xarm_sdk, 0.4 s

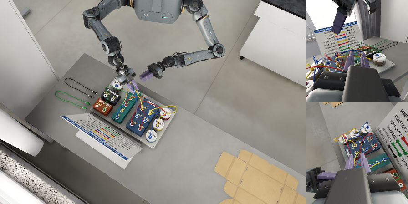R 699 -56 1001, 40 52 -75, 78 -63 -2, 21. L 569 -26 924, 69 -72 0, -67 -64 -37, 20. Base. Camera 1344 83 2249, -42 -2 -91, -13 99 4
right.set_servo_cartesian([698.8, -56.1, 1001.4, -178.6, -41.0, 50.0])
right.set_gripper_position(190)
left.set_servo_cartesian([569.0, -26.0, 924.3, -90.3, -68.3, -135.8])
left.set_gripper_position(181)
base.move(0.0, 0.0, 0.0)

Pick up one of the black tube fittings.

right.set_servo_cartesian([687.0, -102.9, 1059.3, -201.9, -42.2, 89.8])
left.set_servo_cartesian([542.5, -90.4, 925.0, -90.1, -50.4, -135.6])
